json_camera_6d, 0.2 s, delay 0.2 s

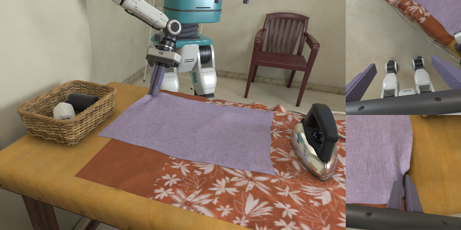R -78 -88 966, -29 95 7, -83 -29 48, 5. L 229 -443 949, -4 88 48, -89 18 -41, 128. Camera 409, 4 -88 -48
{"right": {"position": [-0.078, -0.088, 0.966], "rotation": [-0.476, -0.084, -0.875, -0.830, -0.286, 0.479], "gripper": 0.005}, "left": {"position": [0.229, -0.443, 0.949], "rotation": [0.448, 0.448, -0.774, -0.893, 0.181, -0.412], "gripper": 0.128}}

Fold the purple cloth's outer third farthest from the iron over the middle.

{"right": {"position": [-0.075, -0.106, 0.957], "rotation": [-0.462, -0.070, -0.884, -0.839, -0.287, 0.462], "gripper": 0.000}, "left": {"position": [0.229, -0.443, 0.949], "rotation": [0.447, 0.448, -0.774, -0.893, 0.181, -0.411], "gripper": 0.128}}
